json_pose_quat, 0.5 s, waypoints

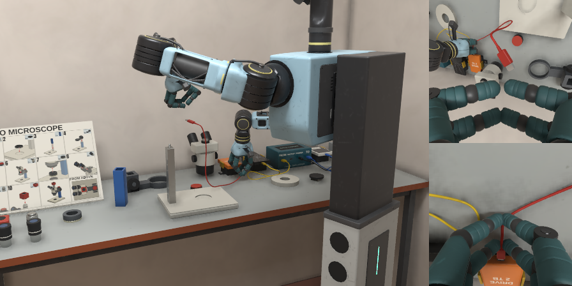R 527 -178 42, 19 -13 -97, 35 93 -6, 0, tips 19 -3 132, 19 8 132, -19 9 131, -19 -7 131. L 538 87 333, 11 -41 -91, 32 88 -36, 3, tips 19 11 108, 19 -8 105, -19 -5 108, -19 6 108. Base. Camera -689 1060 607, 72 -65 -25, -67 -74 -1
{"right": {"position": [0.527, -0.178, 0.042], "rotation": [0.106, 0.174, 0.978, -0.050], "gripper": 0.000, "thumb": [0.019, -0.003, 0.132], "index": [0.019, 0.008, 0.132], "middle": [-0.019, 0.009, 0.131], "ring": [-0.019, -0.007, 0.131]}, "left": {"position": [0.538, 0.087, 0.333], "rotation": [0.089, 0.149, 0.965, -0.198], "gripper": 0.003, "thumb": [0.019, 0.011, 0.108], "index": [0.019, -0.008, 0.105], "middle": [-0.019, -0.005, 0.108], "ring": [-0.019, 0.006, 0.108]}, "base": [0.000, 0.000, 0.000]}

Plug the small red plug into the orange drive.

{"right": {"position": [0.532, -0.181, 0.041], "rotation": [0.105, 0.174, 0.978, -0.051], "thumb": [0.019, 0.009, 0.125], "index": [0.019, -0.010, 0.123], "middle": [-0.019, -0.006, 0.124], "ring": [-0.019, 0.008, 0.123]}, "left": {"position": [0.540, 0.086, 0.332], "rotation": [0.088, 0.149, 0.965, -0.198], "gripper": 0.000, "thumb": [0.019, 0.006, 0.110], "index": [0.019, -0.005, 0.109], "middle": [-0.019, -0.004, 0.109], "ring": [-0.019, 0.004, 0.109]}}
